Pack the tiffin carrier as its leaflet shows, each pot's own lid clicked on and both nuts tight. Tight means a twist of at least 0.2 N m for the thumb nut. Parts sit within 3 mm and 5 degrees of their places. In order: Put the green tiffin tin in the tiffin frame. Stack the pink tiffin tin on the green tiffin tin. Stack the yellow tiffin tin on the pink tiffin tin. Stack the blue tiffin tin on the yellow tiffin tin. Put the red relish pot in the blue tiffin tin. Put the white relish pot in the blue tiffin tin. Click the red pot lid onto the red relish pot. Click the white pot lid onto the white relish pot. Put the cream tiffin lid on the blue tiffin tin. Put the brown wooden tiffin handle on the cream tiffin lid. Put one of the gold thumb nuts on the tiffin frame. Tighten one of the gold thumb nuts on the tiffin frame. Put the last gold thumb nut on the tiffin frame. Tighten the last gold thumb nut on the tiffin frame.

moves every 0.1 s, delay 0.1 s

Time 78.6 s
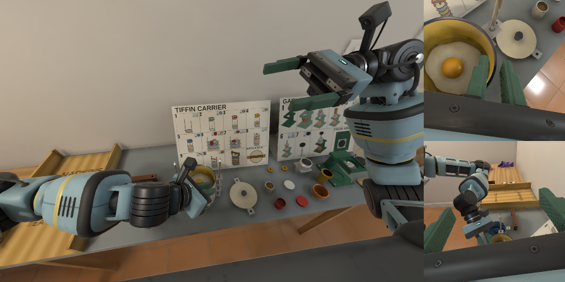C545 R525533319402513486484484597110e604586287 L493611307553570549568499427017e387572278 E493545

L483462487500495500500e489474500
L486457493499490501500e498472506
L490453499498485501500e510471513
L492455501498482501500e516470517
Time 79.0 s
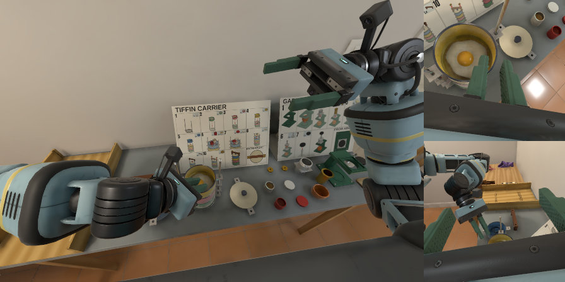C545 R525532319402513486484484597110e604586287 L487595302548570553574499433017e384562278 E493545

L491459502498481501500e518470516
L489470502499481501500e516476512
L486483502499481501500e513484509
L484498502498481500500e510493506
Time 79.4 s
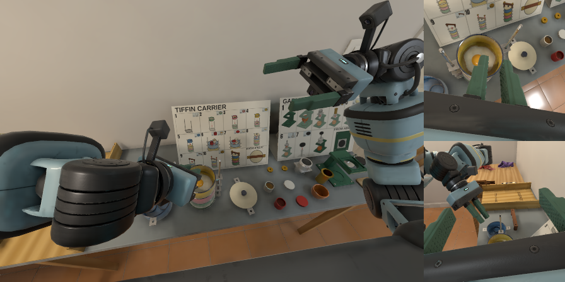C545 R525532319402513486484484597110e604586287 L482579303532572562589498455017e390550284 E493545

L484510501498482500500
L484517501499482501500e508503505
L483525500498482501503e507496503
L480532500498482501500e504492502
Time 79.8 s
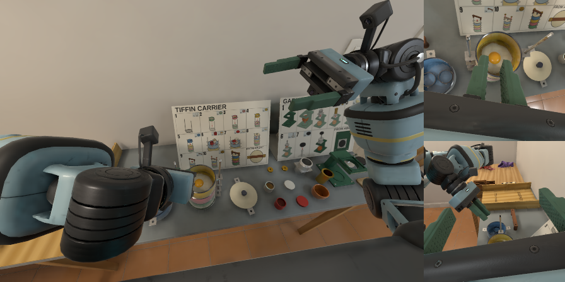C545 R525532319402513486484484597110e604586287 L474583303512574566599498485017e394549286 E493545

L479538499499482501500e504495503
L479542499499482501500e507496504
L478543499498482501500e508500503
L478544499498482501500e508504504
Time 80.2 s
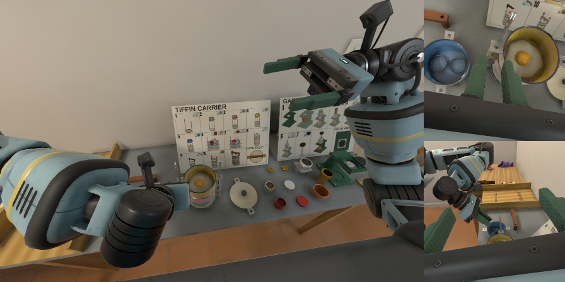C545 R525532319402513486484484597110e604586287 L465600303493575566599499512020e396547288 E493545

L479545500498483500500e510506504
L483542504499487500500e507505504
L487538508499492500500e502512501
L493523506e499511499
